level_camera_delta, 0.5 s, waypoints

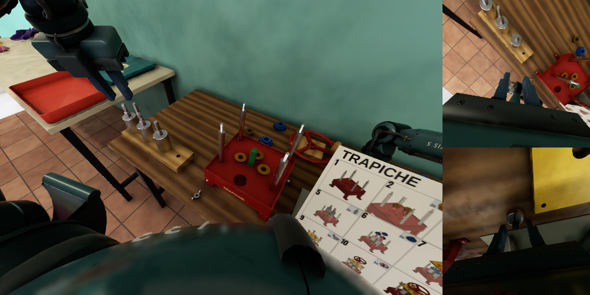R 419 493 263, -19 94 -29, 82 -1 -57, 40. L -221 179 322, 1 96 27, 100 -1 1, 27. Base. Head 19 47. Camera 534, 0 74 68, 100 0 0

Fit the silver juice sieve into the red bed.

R500505500500500500460
